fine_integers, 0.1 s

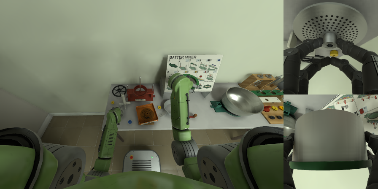R 532 -306 328, 55 -54 -64, 70 72 0, 112, tips 19 -66 149, 18 62 148, -18 68 146, -18 -71 145. L 470 227 52, 58 21 -79, -35 94 0, 17, tips 18 15 147, 18 -18 147, -18 -5 142, -18 5 142. Base. Head 0 55. Camera 105 0 813, 58 0 -82, 0 -100 0
53207,-30551,32819,8650,21334,-4085,11194,1858,-6556,14862,1842,6238,14774,-1842,6808,14588,-1842,-7053,14497,46988,22688,5201,-4463,24431,1486,1725,1849,1482,14657,1842,-1843,14685,-1842,-536,14233,-1842,499,14222,0,0,0,-49,9549

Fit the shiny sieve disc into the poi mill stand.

53169,-30540,32891,8649,21329,-4083,9694,1728,-2955,15059,1942,487,14150,-1742,4244,15086,-1742,-4355,15044,46977,22682,5642,-4475,24440,1483,198,1846,-725,13656,1842,1357,13085,-1842,1176,13320,-1842,-1198,13322,6,-8,1,-35,9550
